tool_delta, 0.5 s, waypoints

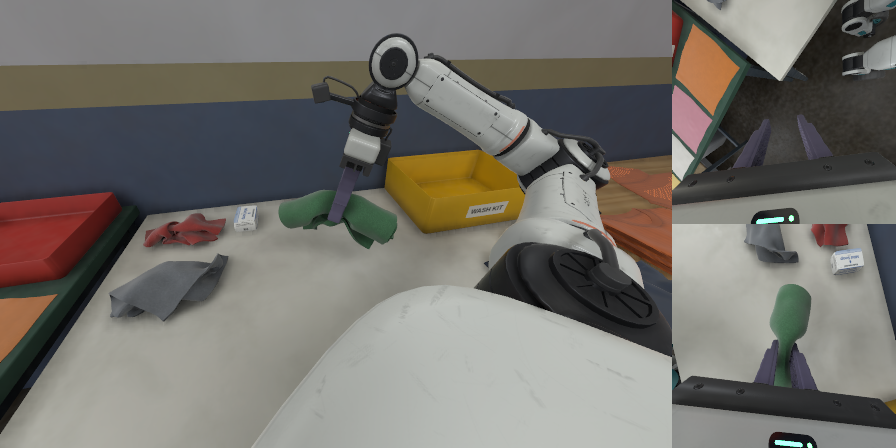R 1 266 415, -29 96 4, 14 0 99, 20. L -424 227 -164, -20 95 23, 82 29 -49, 50. Base. Head -57 36. Camera 448, 0 58 81, 100 0 0

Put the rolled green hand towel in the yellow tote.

R413653440481505556497 L500500500 B500500500
